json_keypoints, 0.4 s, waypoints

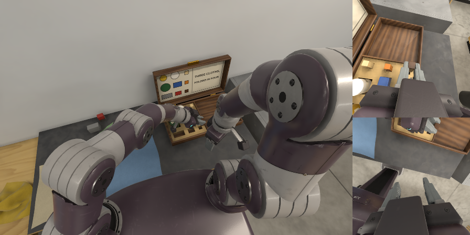R 232 -227 256, 1 -1 -100, 50 -87 1, 61. L 411 -253 107, 6 -73 -68, -100 -8 0, 17. Base. Head -14 57. Camera 9 -20 836, 52 -13 -84, -25 -97 0
{"right": {"points": [231.1, -226.1, 375.6, 211.7, -191.6, 255.3, 252.3, -262.0, 256.0]}, "left": {"points": [404.4, -164.9, 188.9, 392.6, -254.1, 107.3, 429.5, -251.2, 107.2]}, "base": [0.0, 0.0, 0.000], "head": [-0.250, 1.000]}

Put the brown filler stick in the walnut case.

{"right": {"points": [231.8, -225.0, 375.8, 211.9, -190.3, 255.6, 252.7, -260.7, 256.1]}, "left": {"points": [403.6, -165.8, 160.4, 394.5, -255.1, 79.2, 426.8, -252.5, 79.2]}, "base": [-0.1, 0.1, 0.000]}
